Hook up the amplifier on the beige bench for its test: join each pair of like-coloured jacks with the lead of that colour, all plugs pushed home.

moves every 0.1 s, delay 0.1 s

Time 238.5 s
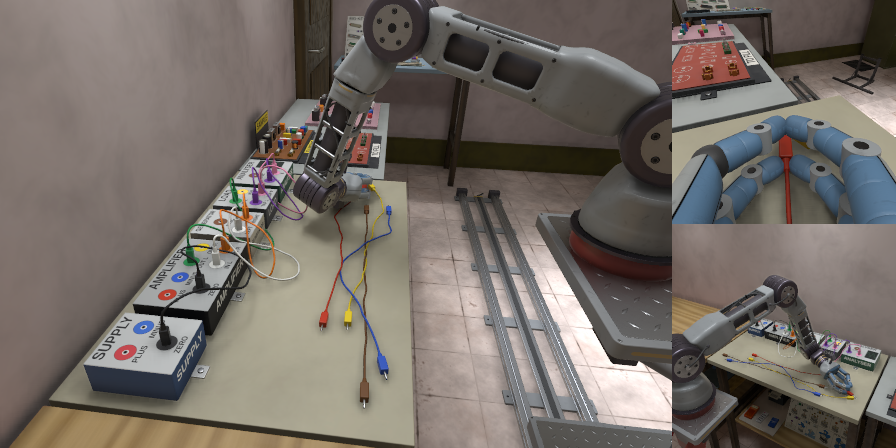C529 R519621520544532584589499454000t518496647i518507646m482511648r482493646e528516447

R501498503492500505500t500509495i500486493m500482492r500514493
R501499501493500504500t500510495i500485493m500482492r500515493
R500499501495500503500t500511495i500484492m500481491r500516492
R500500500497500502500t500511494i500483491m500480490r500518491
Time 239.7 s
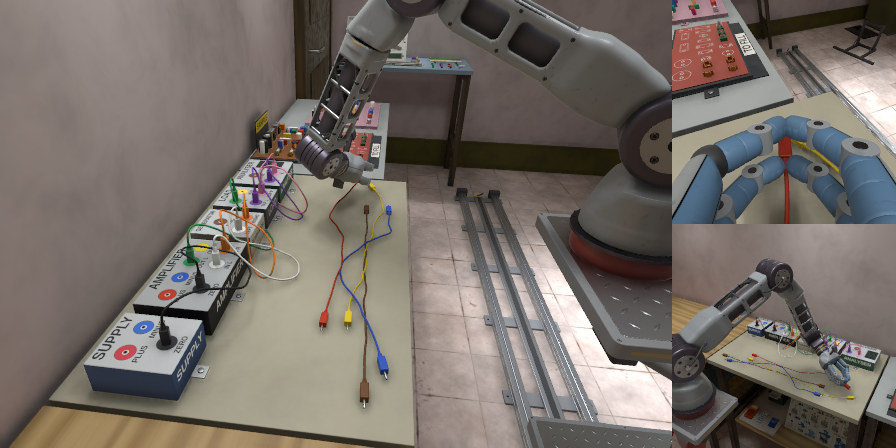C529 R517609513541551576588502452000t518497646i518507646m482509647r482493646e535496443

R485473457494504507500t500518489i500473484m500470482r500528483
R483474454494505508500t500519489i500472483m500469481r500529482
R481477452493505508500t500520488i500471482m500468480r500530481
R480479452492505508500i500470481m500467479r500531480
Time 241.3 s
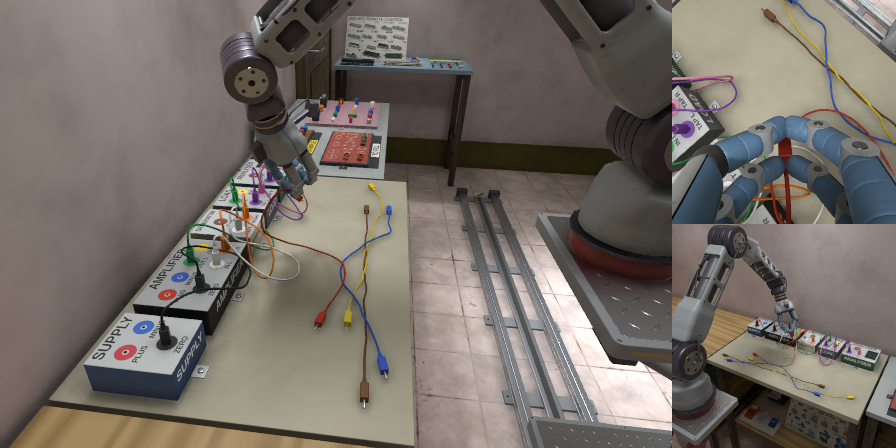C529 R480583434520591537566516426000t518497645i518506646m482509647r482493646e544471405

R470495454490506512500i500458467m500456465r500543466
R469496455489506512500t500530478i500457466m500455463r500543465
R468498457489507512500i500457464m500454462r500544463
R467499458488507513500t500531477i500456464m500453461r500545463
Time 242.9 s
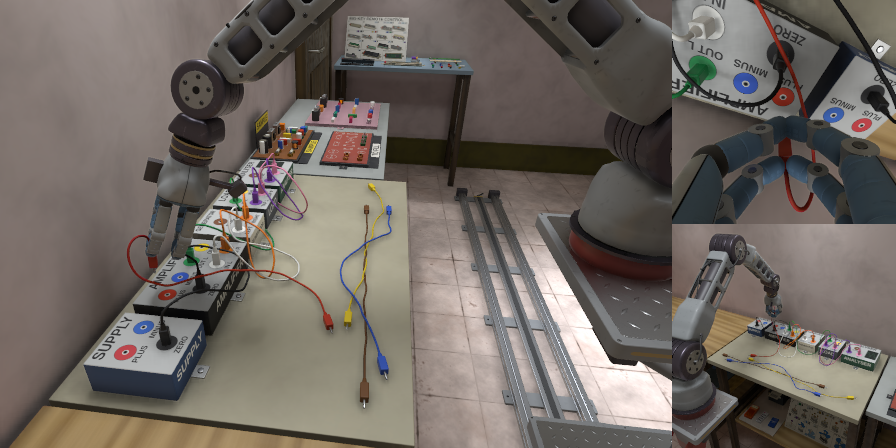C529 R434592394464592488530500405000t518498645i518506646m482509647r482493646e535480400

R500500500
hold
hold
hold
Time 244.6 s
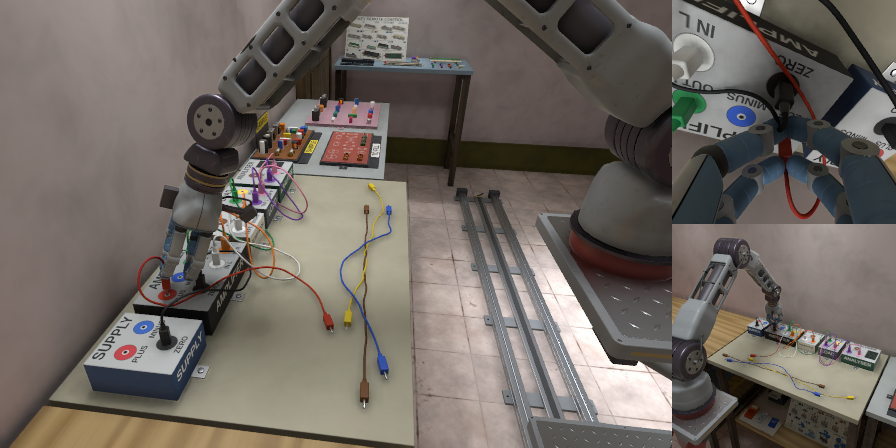C529 R438603395463592486531498405000t518498645i518506646m482509647r482493646e532484402

R501506500
hold
hold
R500505500
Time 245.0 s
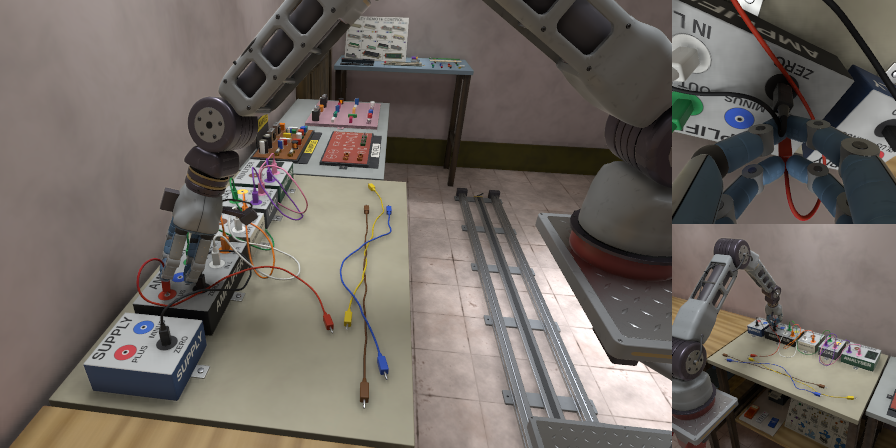C529 R438604395463592486531498405000t518498645i518506646m482509647r482493646e532484402

R500507500
hold
hold
hold
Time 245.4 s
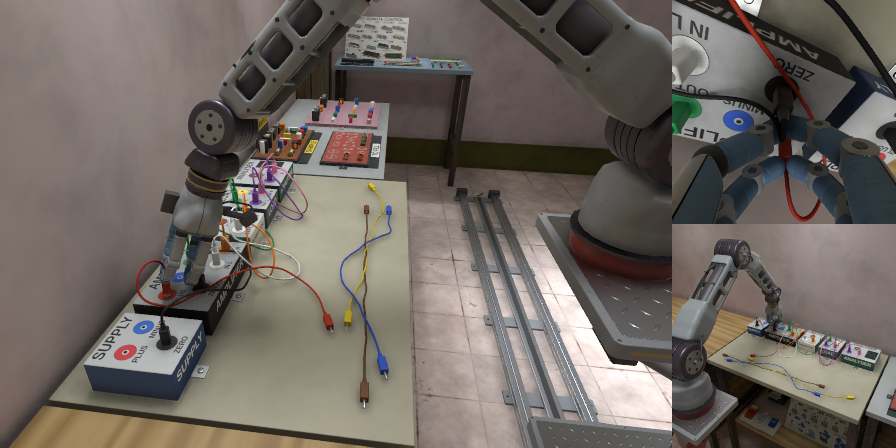C529 R438605395463592486531498405000t518498645i518506646m482509647r482493646e532485402

hold
R500506500
R500508500
R499510500
R499512500
R499514500
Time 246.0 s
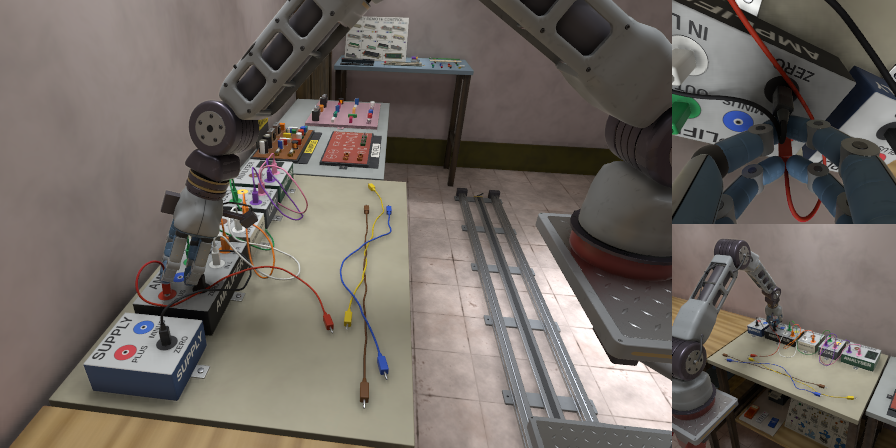C529 R437605395463592486531498405000t518498645i518506646m482509647r482493646e532485402

R499515500
R499515500
R500512500
R501512501
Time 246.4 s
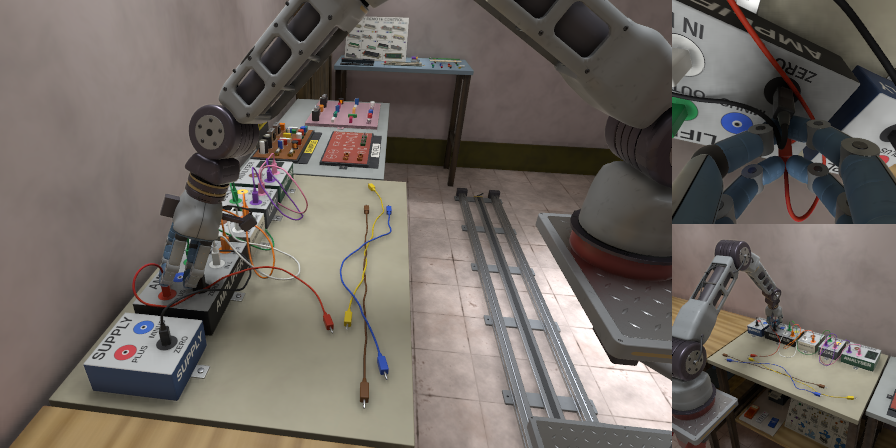C529 R437606395462591486531498405000t518498645i518506646m482509647r482493646e531486402

R502512501
hold
R502512499
R501512499
R499512499
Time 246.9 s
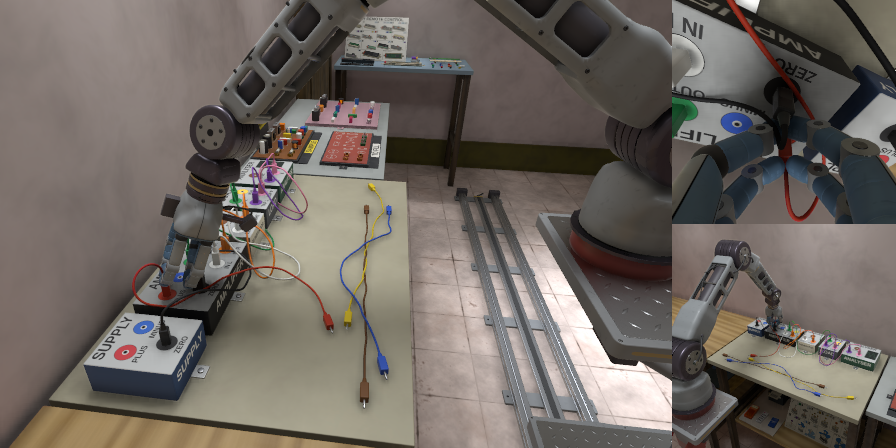C529 R437606395462591486531498405000t518498645i518506646m482509647r482493646e531486402

R499508500
R500504500
R500503500
hold
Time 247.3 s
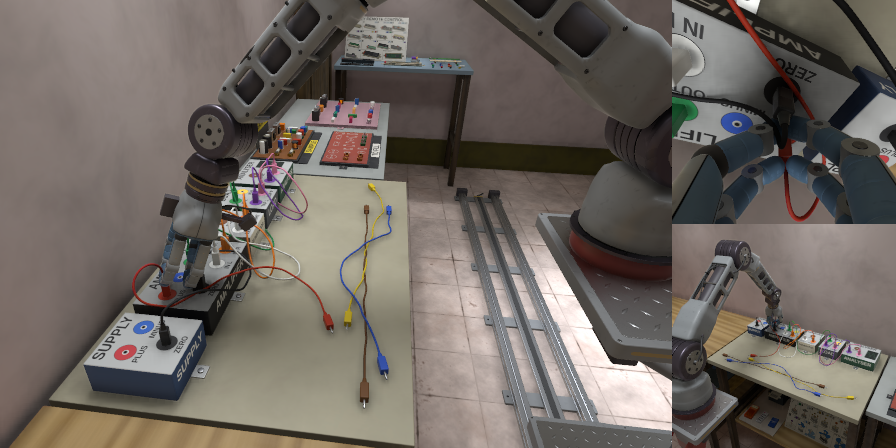C529 R437606395463592486531498405000t518498645i518506646m482509647r482493646e531486402

hold
R500502500t500528480i500459468m500457466r500541467
R500501500t500512492i500477486m500475484r500524485
Rt500492500i500502498m500499497r500499498
R500500500t500485502i500511501m500509500r500489501
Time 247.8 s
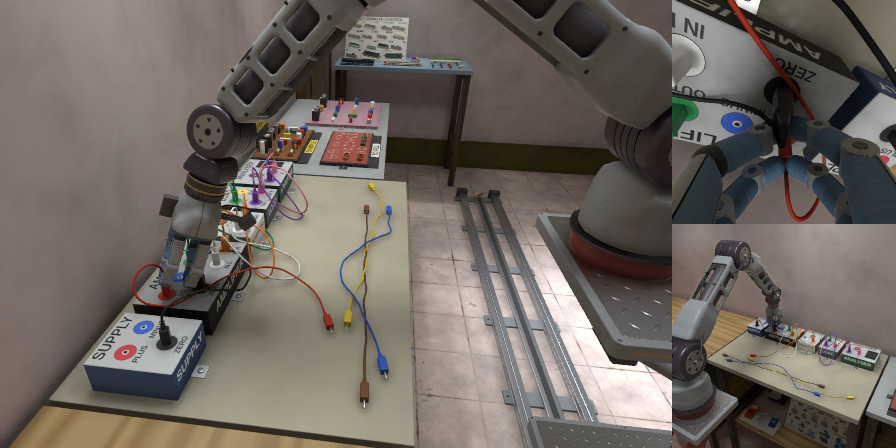C529 R437606395463592486531498405000t518495645i518506645m482509646r482493646e531486402

R500499500t500485501m500511500r500487501
R500496501t500491501i500510502m500511501r500489501
R501489501m500504500r500496500
R502483501500501499500
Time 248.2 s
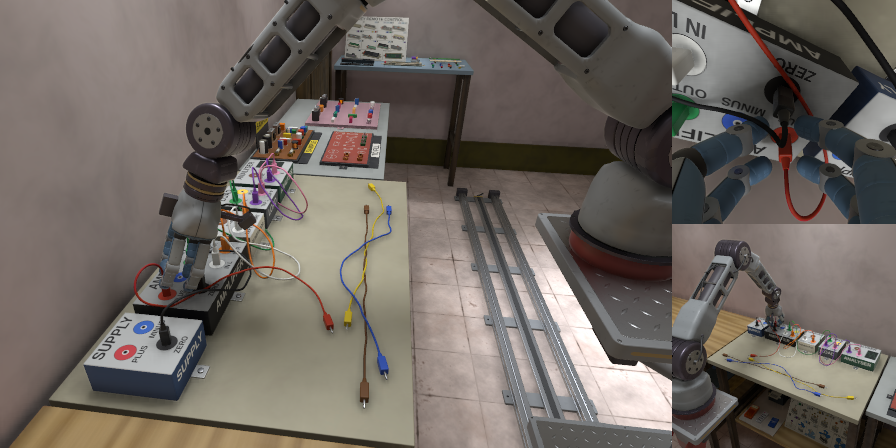C529 R437604395464592486531498405020t518481647i518517647m482520646r482481646e532485402

R504481500498503496500r500501500
R506483500496505493500m500499500r500501500
R509484500494508489500
R511486500493510487500
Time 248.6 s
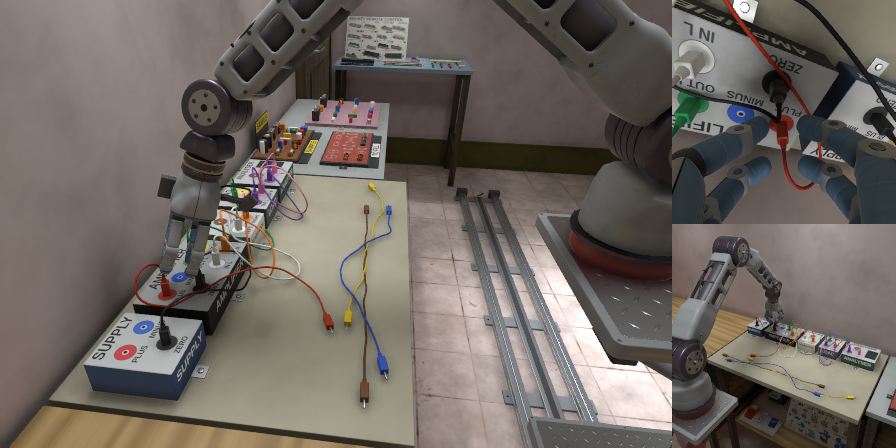C529 R440597395471594484524491403021t518481647i518518647m482519646r482481646e534482402

R512487500493510486500
R513488500493510486500t500502500i500498500m500499500r500501500
R514490500492510485500t500505500i500496500m500496500r500504500
R515492500492511485500t500501500i500499500m500499500r500501500
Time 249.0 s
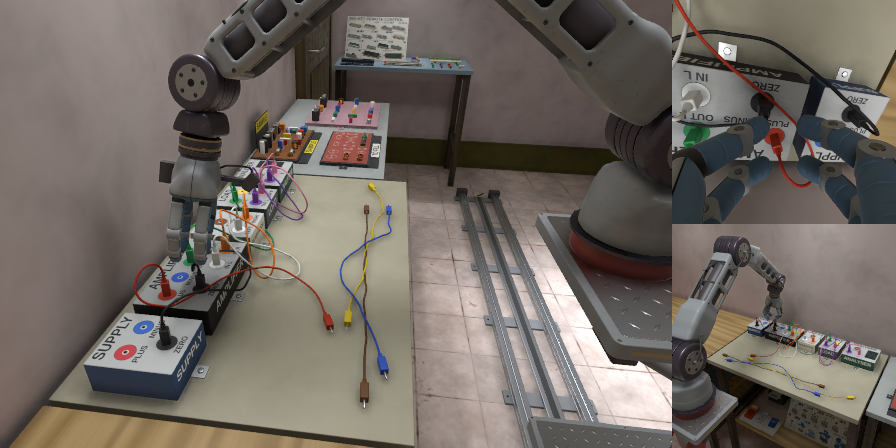C529 R446592395487597477507478403017t518483647i518517647m482518646r482483646e534482404

R516494500492511485500t500509496i500486495m500487495r500514495
R517494499492511486500t500501500i500499500m500499500r500501500
R517495500492510486500t500503499i500496499m500497499r500504499
R518496500493510485500t500510497i500487494m500487495r500513495
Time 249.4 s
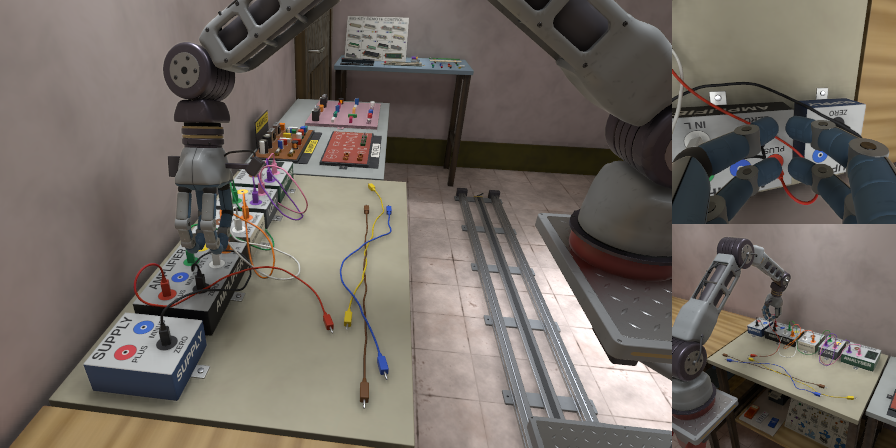C529 R453590394502595468486468406008t518487645i518511645m482512645r482488645e533483407

R518498500492510485500t500499501i500500501m500501501r500499501
R519498500492511485500t500496502i500506502r500495502
R519499500492511486500m500507503
R519500500492511486500
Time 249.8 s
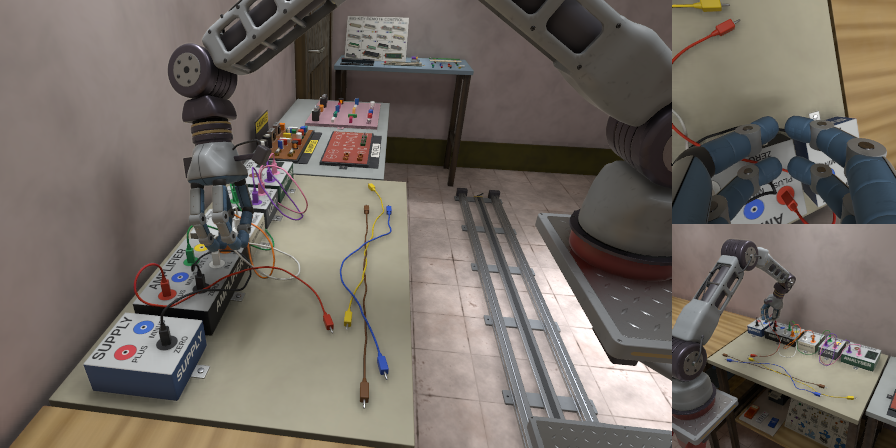C529 R461589394515589456465463414009t518487646i518512646m482512646r482488646e532485411

R520501500492510485500i500502501r500498501
R521502500492510485500
R521503500493511485500
R521504500493511486500
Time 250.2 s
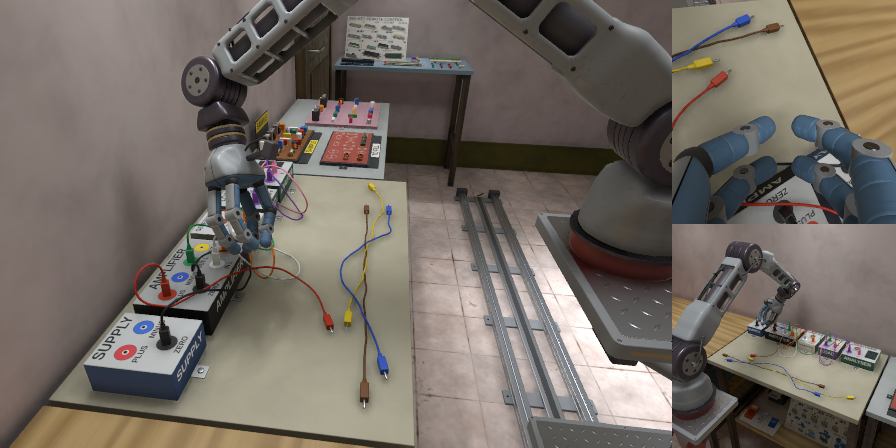C529 R470589394525579444445464424012t518486647i518514647m482514646r482486647e532487415

R521506500492510486500
R522506500492510485500
R522508500492511485500
R522509501492511486500
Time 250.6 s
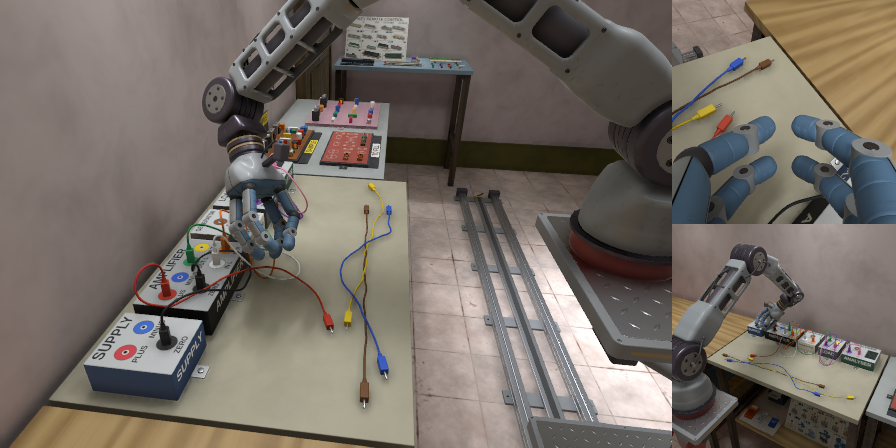C529 R479591393531567432428469438012t518486647i518514647m482514646r482486647e531489420

R523511501492511486500
R522512500492510486500
R522514500492510485500
R521516500493510485500
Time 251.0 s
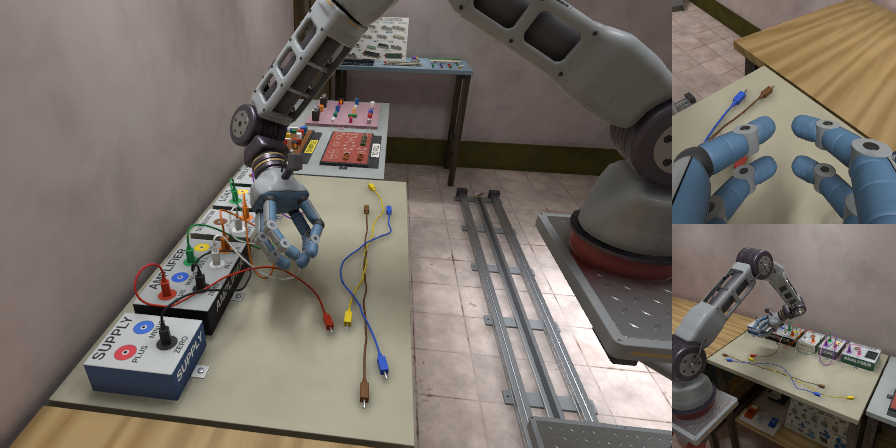C529 R488596393531552420414479453012t518486647i518514647m482514646r482486647e530493425

R520520501493511486500
R518522500493510487500
R515524501493509488500
R511523500494508489500
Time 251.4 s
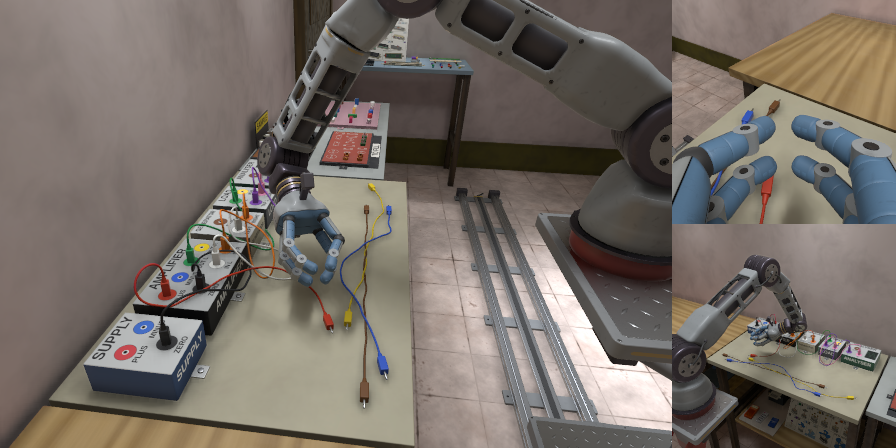C529 R496604393528538412406492467012t518486647i518514647m482514646r482486647e527501431

R506521501496506492500
R503518501497504494500
R500511500
R500504500499501499500
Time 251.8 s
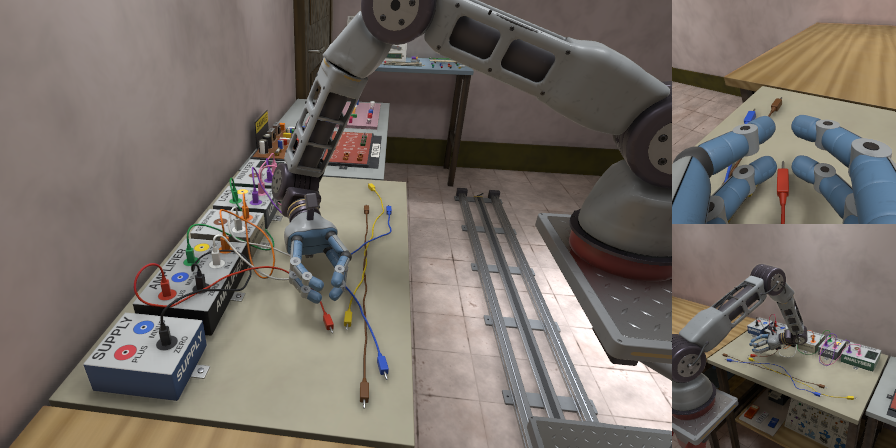C529 R497611393525531408404500473012t518486647i518514647m482514646r482486647e525509434

hold
hold
R500505502
R500511505
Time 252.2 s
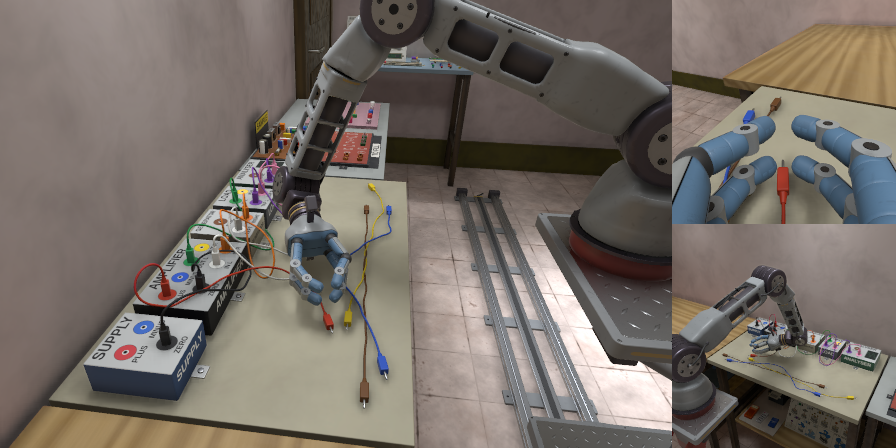C529 R497611393525531408404500474012t518486647i518514647m482514646r482486647e525510434

R499515506
R499516504
R500516502
R501514501
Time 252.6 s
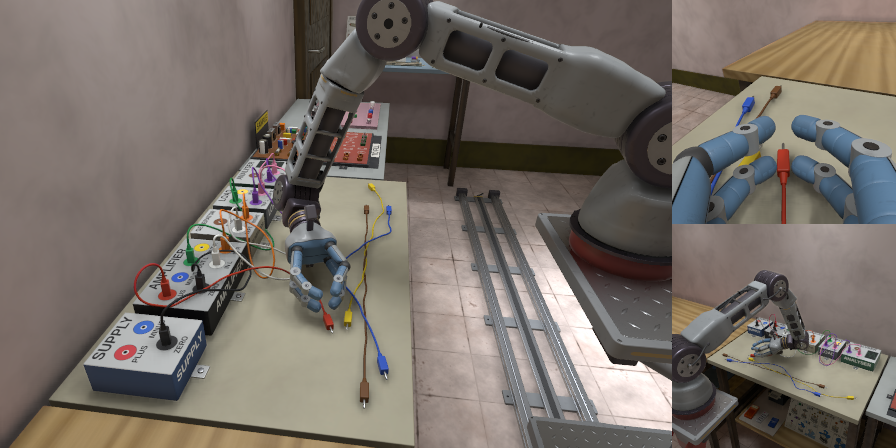C529 R497618395525531408404500474012t518486647i518514647m482514646r482486647e523516436

R500511501
R499508500
hold
R500502500
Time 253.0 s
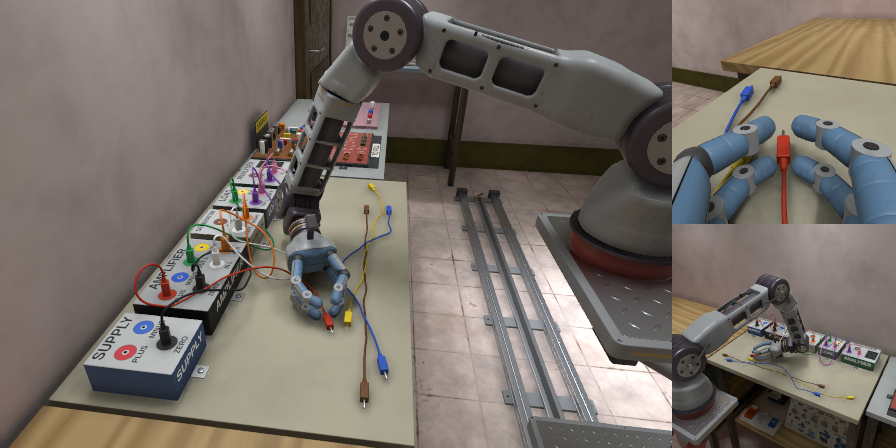C529 R497621395525531408404500474012t518486647i518514647m482514646r482486647e523519436

R500501500t500502500i500498500m500499500r500502500
Rt500505500i500495500m500496500r500505500
Ri500495500
Rt500505500i500495500m500496500r500506500
Rt500505500i500495500m500495500r500507499
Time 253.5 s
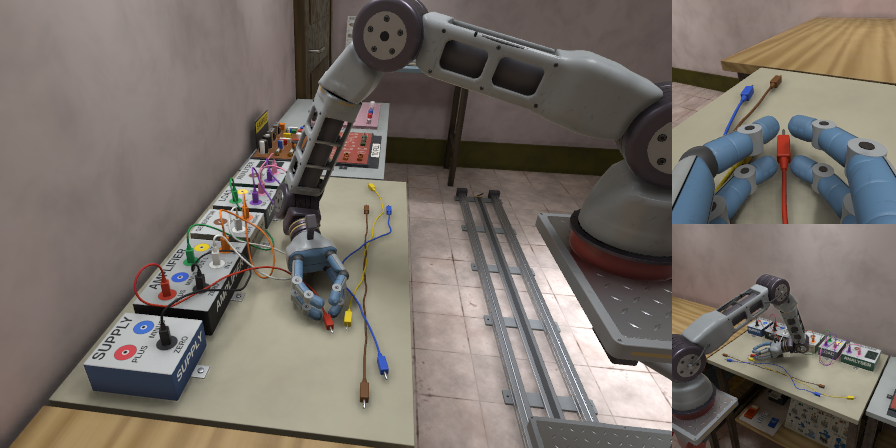C529 R497621395525531408404500474003t518491647i518510647m482511647r482487648e523519437

Rt500505500i500495500m500495500r500508499
Rm500495500r500508499
Rt500504498i500494497m500495497r500509496
Rm500495497
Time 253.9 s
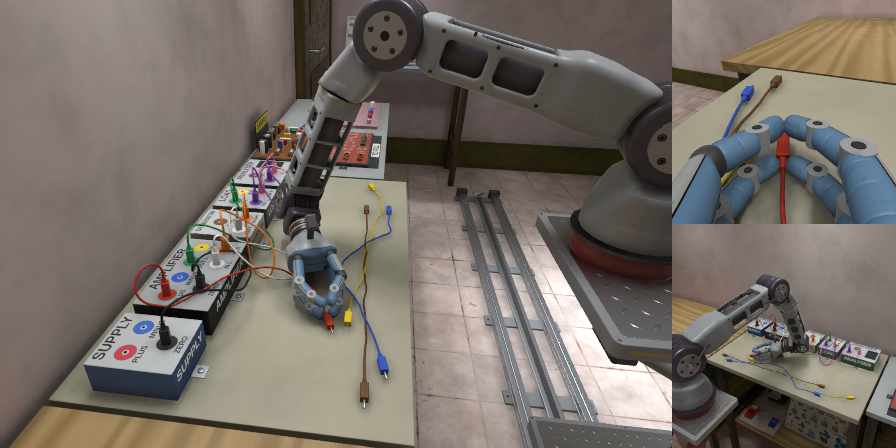C529 R497621395525531408404500474000t518494647i518507648m482508647r482488649e523519437

Rt500505498i500492497m500494497r500510496
R500501499501500500500t500517491i500476487m500477488r500527486
R500499499505500501500t500528482i500460472m500462474r500542471
R500497498508500503500t500534475i500454460m500455463r500549460
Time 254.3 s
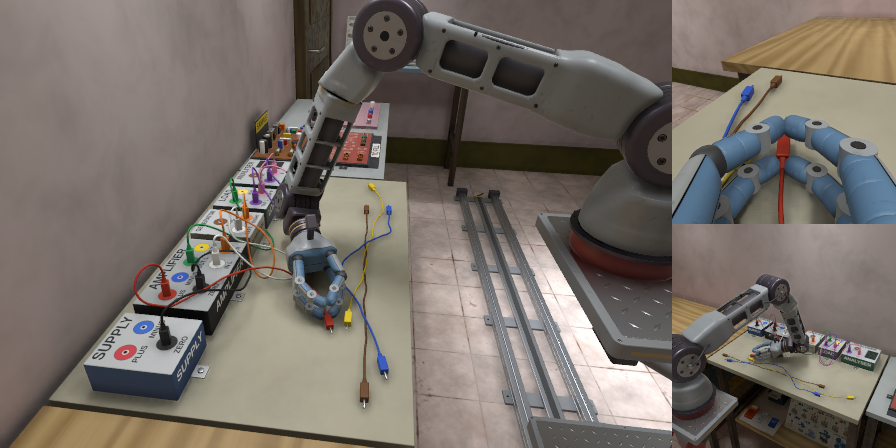C529 R497621395525531409404500473000t518496646i518506647m482507646r482490647e523517436

R500497498509500503500
R501498498508500502500
R500499499505500501500
R500500499503500501500
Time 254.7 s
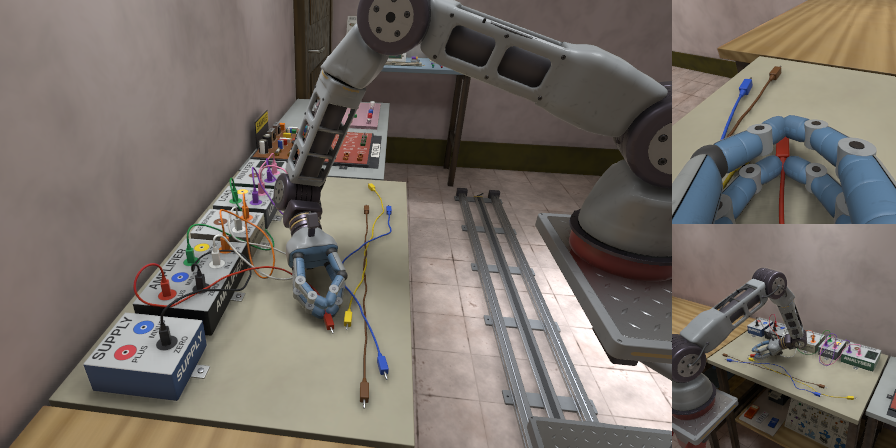C529 R497620394524543413404500474000t518497646i518505646m482507646r482491647e524510434

R500498500503500501500
R500494499503500501500
R500489500
R501485500501500500500
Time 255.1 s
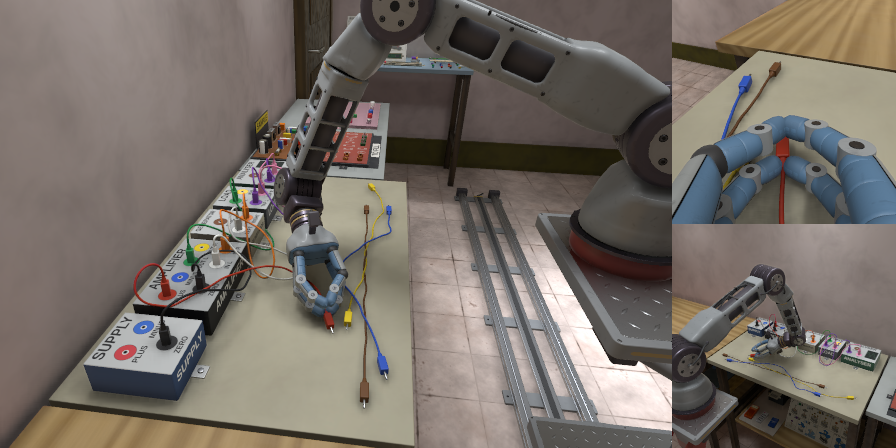C529 R497619394523546414404500474000t518497646i518505646m482507646r482491647e525507432

R499477499503500501500
R497470496506500501500
R492462491510500502500
R486459486514501503500
